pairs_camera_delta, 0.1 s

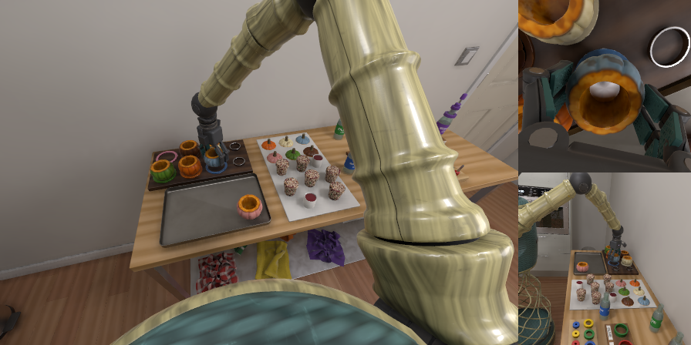R -186 -66 829, -1 71 71, 86 37 -36, 86. Base. Head -16 45. Camera 620, 0 -70 -71

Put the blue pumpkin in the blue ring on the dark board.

position x=-1 y=+9 z=+9 rotation rx=+0.1 ry=+0.0 rz=+0.0 grip=-3 | base forward=+0 left=+0 turn_left=+0.0
